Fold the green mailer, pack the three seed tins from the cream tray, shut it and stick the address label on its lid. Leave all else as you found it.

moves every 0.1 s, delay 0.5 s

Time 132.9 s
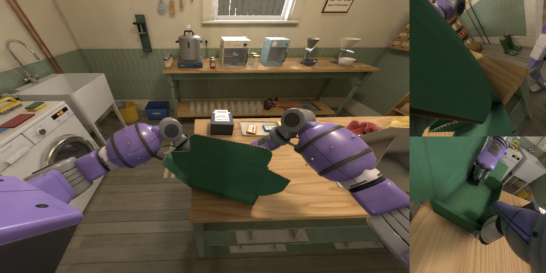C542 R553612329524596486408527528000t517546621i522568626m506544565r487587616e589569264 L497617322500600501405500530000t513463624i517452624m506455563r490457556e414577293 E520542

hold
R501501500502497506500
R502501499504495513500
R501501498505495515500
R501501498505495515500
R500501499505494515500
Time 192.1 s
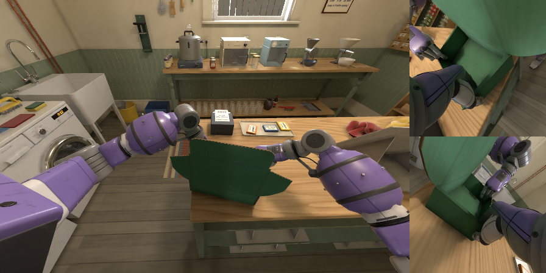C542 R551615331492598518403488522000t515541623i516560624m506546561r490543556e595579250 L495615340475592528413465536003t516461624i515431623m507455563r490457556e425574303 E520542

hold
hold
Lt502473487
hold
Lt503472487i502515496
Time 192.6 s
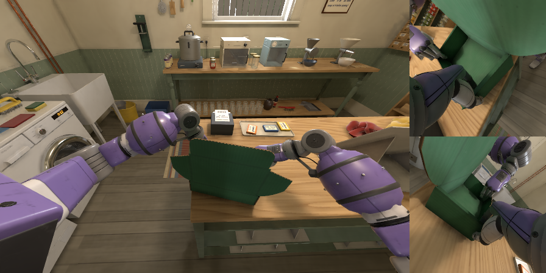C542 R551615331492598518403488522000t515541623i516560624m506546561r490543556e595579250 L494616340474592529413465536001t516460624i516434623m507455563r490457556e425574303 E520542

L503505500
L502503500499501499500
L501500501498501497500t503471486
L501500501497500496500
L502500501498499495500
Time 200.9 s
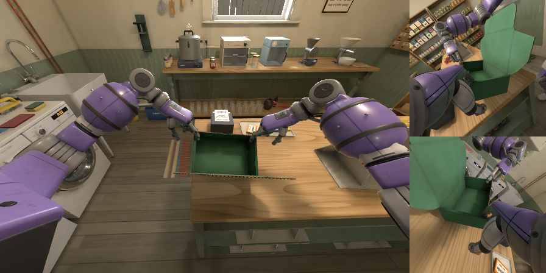C542 R558592344500600510401499514041t515516624i515601623m506543574r490540565e589558269 L481587343508599492401509514033t516479624i513404624m507457574r490460566e411565300 E520542

Li505540496
R511504501499502498500i503456495 Li505542495m501500500
Li505541494
Li505541493
hold
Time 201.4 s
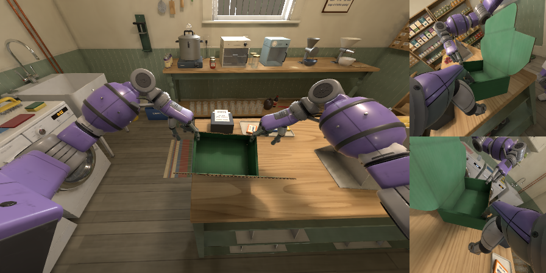C542 R557592344499600510401498513039t515516624i515597624m506543574r490540566e589558269 L482587343508599492401509514032t515479624i513406624m506457575r490460566e411565300 E520542

Ri501456494
Lm500500499
hold
hold
Lm499499500
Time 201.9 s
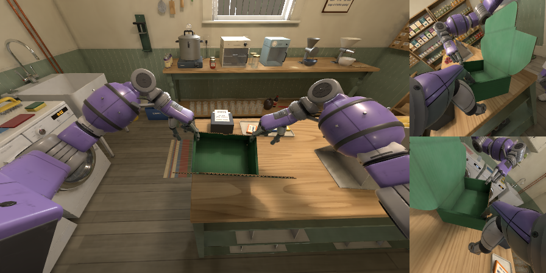C542 R557592344499600509401498513038t515516624i516596624m506543574r490540566e589558269 L482587343508599492401509514030t515479624i514410625m507457575r490460566e412565300 E520542

hold
hold
hold
Lm501501500
hold
hold
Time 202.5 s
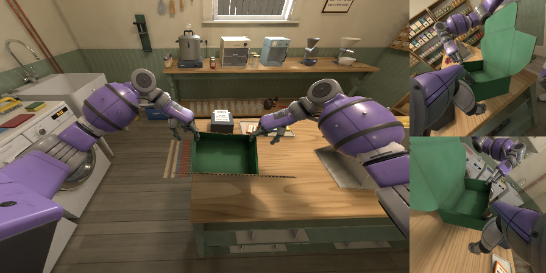C542 R557592344499600509401498512038t515516624i513595624m506543574r490540566e589558269 L482587343508599492401509514030t515479624i514410625m506457574r490460566e412565300 E520542

Ri504457495
hold
hold
hold
Lm499500500
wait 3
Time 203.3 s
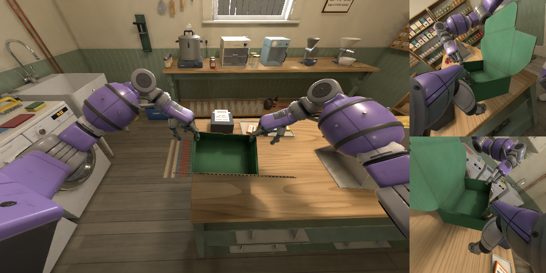C542 R557592344499600509401498512038t515516624i514595624m506543574r490540566e589558269 L482587343508599492401509514030t515479624i514410625m507457574r490460566e412565300 E520542

Ri504457495
Lm501500500
hold
hold
hold
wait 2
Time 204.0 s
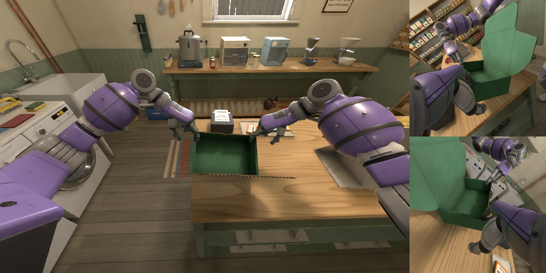C542 R557592344499600509401498512038t515516624i514595624m506543574r490540566e589558269 L482587343508599492401509514030t515479624i514410625m506457574r490460566e412565300 E520542

hold
hold
Lm499499500
hold
hold
hold
Lm501501500
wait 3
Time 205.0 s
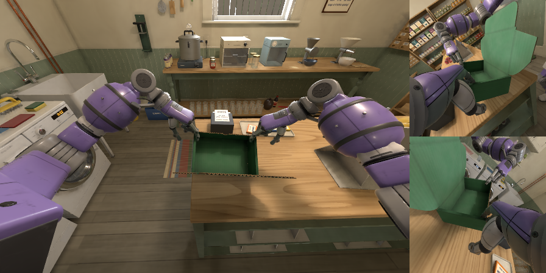C542 R557592344499600509401498513038t515516624i515595624m506543574r490540566e589558269 L482587343508599492401509514031t515479624i514410625m506456574r490460566e412565300 E520542

Ri502456494
hold
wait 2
Lm499499500
hold
hold
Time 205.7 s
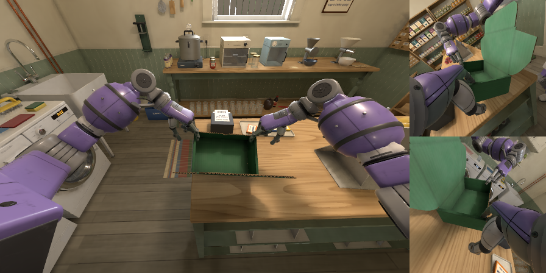C542 R557592344499600509401498513038t515516624i514595624m506543574r490540566e589558269 L482587343508599492401509514030t515479624i514410625m506457574r490460566e412565300 E520542

hold
Lm501501500
hold
hold
hold
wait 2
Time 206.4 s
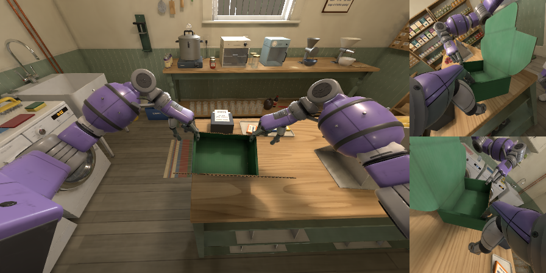C542 R557592344499600509401498512038t515516624i514595624m506543574r490540566e589558269 L482587343508599492401509514031t515479624i514410625m506456574r490460566e412565300 E520542

hold
Lm499500500
hold
hold
hold
Lm501500500
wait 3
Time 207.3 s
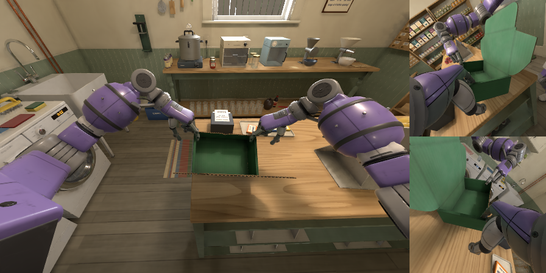C542 R557592344499600509401498512038t515516624i514595624m506543574r490540566e589558269 L482587343508599492401509514030t515479624i514410625m506457574r490460566e412565300 E520542

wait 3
Lm499499500
hold
Ri504457495
hold
Lm501501500
hold
hold
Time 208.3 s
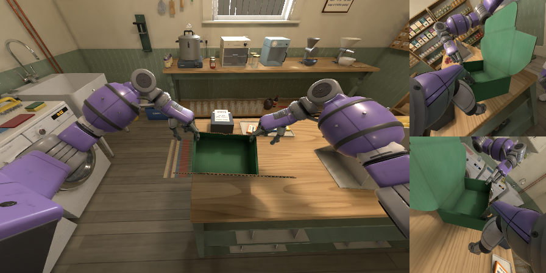C542 R557592344499600509401498512038t515516624i514595624m506543574r490540566e589558269 L482587343508599492401509514030t515479624i514410625m506456574r490460566e412565300 E520542

hold
hold
hold
hold
Lm499500500
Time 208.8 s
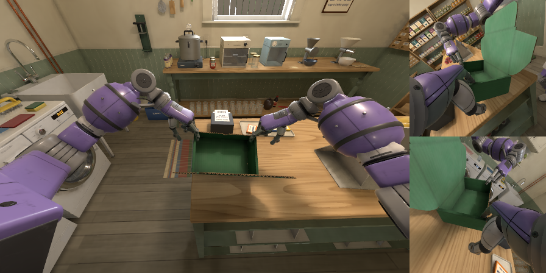C542 R557592344499600509401498513038t515516624i515595624m506543574r490540566e589558269 L482587343508599492401509514030t515479624i514410625m507457574r490460566e412565300 E520542

hold
hold
hold
Lm501500500
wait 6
Ri502456494 Lm499499500
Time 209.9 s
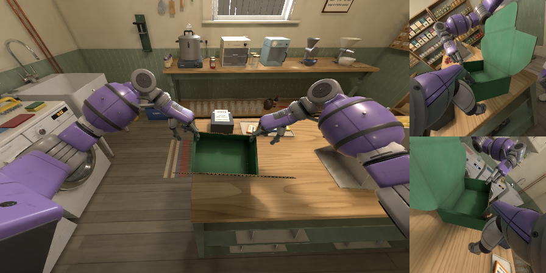C542 R557592344499600509401498513038t515516624i515595624m506543574r490540566e589558269 L482587343508599492401509514030t515479624i514410625m506457574r490460566e412565300 E520542

hold
hold
hold
Lm501501500
hold
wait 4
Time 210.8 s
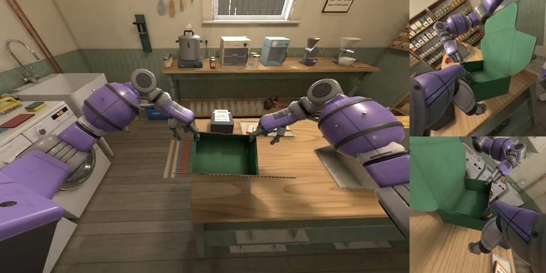C542 R557592344499600509401498512038t515516624i513595624m506543574r490540566e589558269 L482587343508599492401509514030t515479624i514410625m506456574r490460566e412565300 E520542

hold
Lm499500500
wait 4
Lm501500500
hold
hold
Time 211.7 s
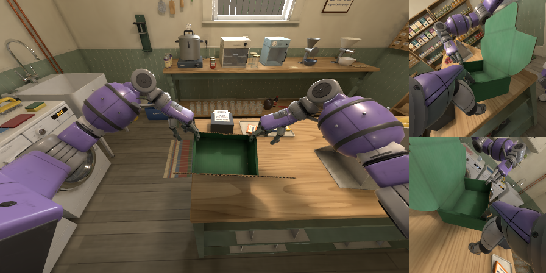C542 R557592344499600509401498512038t515516624i513595624m506543574r490540566e589558269 L482587343508599492401509514030t515479624i514410625m506457574r490460566e412565300 E520542

Ri504457495
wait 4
Lm499499500
Li505539493
hold
hold
Lm501501500
hold
hold
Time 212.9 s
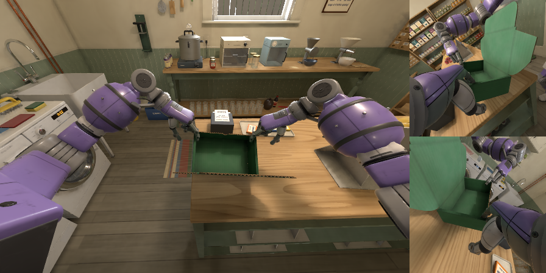C542 R557592344499600509401498513038t515516624i514595624m506543574r490540566e589558269 L482587343508599492401509514030t515479624i514410625m506457574r490460566e412565300 E520542

hold
hold
hold
hold
hold
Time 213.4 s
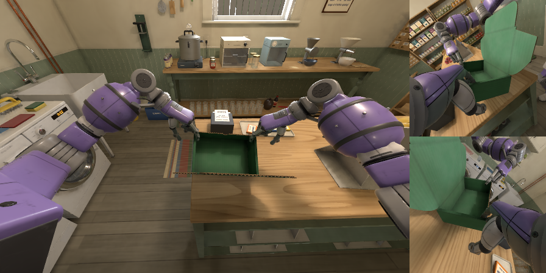C542 R557592344499600509401498513038t515516624i514595624m506543574r490540566e589558269 L482587343508599492401509514030t515479624i515410625m506457574r490460566e412565300 E520542

Lm499499500
hold
hold
hold
hold
Lm501501500
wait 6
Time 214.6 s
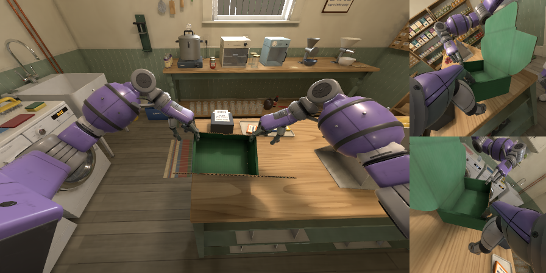C542 R557592344499600509401498513038t515516624i514595624m506543574r490540566e589558269 L482587343508599492401509514030t515479624i515410625m506456574r490460566e412565300 E520542

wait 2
Li503540493
Lm499499500
hold
R513504499 L492501500
R518504494 L496503494i506539494
R524504488 L502507487m501501500
R527504484 L505508484
R527504483 L505509484
R527505484 L504510484
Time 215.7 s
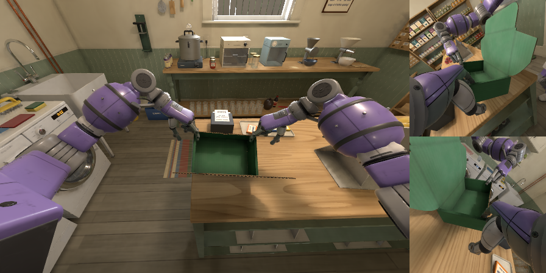C542 R557592344499600509401498513038t515516624i514595624m506543574r490540566e589558269 L482587343508599492401509514030t515479624i513410625m506456574r490460566e412565300 E520542

R526506486 L504510485
R523511492 L501514490
R518517499 L497520496
R514520507 L493520506
R513519513 L491518514
